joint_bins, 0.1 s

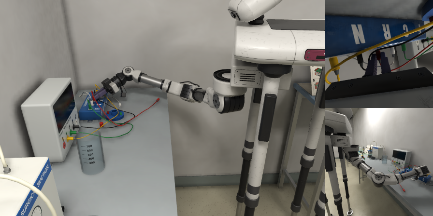R joints 61 70 -64 66 113 -60 123, 932 -189 74, 65 65 -39, -71 71 0, 11. Torso joints 571. Base. Camera 254 1060 688, 21 -87 -45, -97 -23 -2

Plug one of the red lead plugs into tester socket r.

128 127 128 128 128 128 128 1 128 128 128 128
